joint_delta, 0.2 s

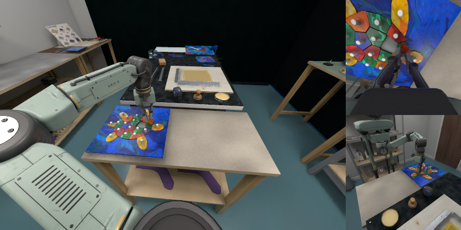R joints -74 110 84 102 -111 -91 -49, 682 168 76, 0 0 -100, 34 -94 0, 10. Torso joints 618. Base. Camera 239 7 494, 74 6 -67, 9 -100 0

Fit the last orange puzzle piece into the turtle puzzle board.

R473504512479499504451497 T499 B500500500
